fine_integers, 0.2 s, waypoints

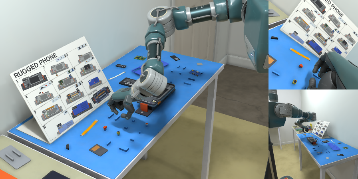R 546 58 70, 13 -10 -99, 82 -54 16, 4, tips 17 33 106, 18 61 108, 7 43 74, -10 40 66, -22 39 60. Base. Camera 422 1121 799, 6 -86 -50, -100 -5 -3
54627,5774,6989,26339,14147,1021,438,1733,3280,10618,1826,6103,10787,656,4332,7418,-975,3981,6583,-2160,3925,5950,0,0,0

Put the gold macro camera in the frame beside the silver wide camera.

55424,7591,3534,26255,14237,1194,446,1742,3294,10620,1745,6154,10717,653,4347,7371,-978,3973,6584,-2053,3977,5880,0,0,2
